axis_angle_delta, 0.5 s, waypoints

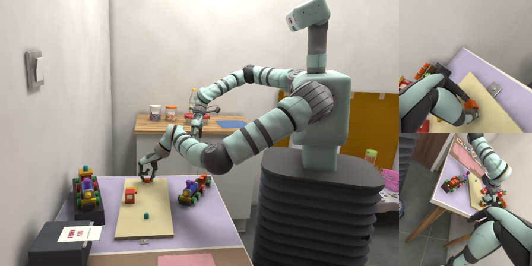R 489 -143 112, 0 -2 -100, 11 99 -2, 61, tips 13 -11 103, 13 89 104, 6 36 62. L 592 164 27, 0 0 -100, -91 -41 0, 8, tips 13 -24 104, 13 -52 106, 6 -37 62. Base. Camera 145 1145 517, 24 -93 -27, -96 -26 5

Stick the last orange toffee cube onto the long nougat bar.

right position: 0.0 0.0 0.0; gripper: 6.1; thumb: 0.0 0.0 0.0; index: 0.0 -0.1 0.0; middle: 0.0 0.1 -0.1
left position: -0.1 0.0 -0.1; gripper: 0.0; thumb: 0.0 -0.7 -0.1; index: 0.1 0.8 -0.3; middle: 0.0 0.0 -0.5
base: 0.0 0.0 0.0
